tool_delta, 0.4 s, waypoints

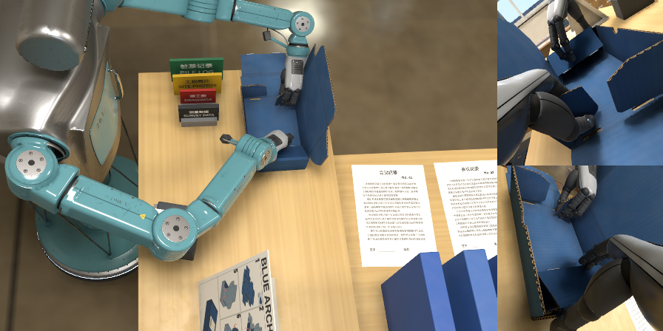R 146 1395 660, -1 100 0, 69 1 72, 91, tips 15 -7 124, 21 100 125, 6 99 125. L 193 1437 857, -16 96 -22, -14 20 97, 0, tips 22 -42 122, 20 -54 126, 4 -48 122. Base. Camera 1453, 6 91 41, 100 -6 0

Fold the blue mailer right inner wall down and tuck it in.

R489502519502500519489t501502500i500500500m499499500 L501507519497503499500t495491497i500513495m500500502 B500500500
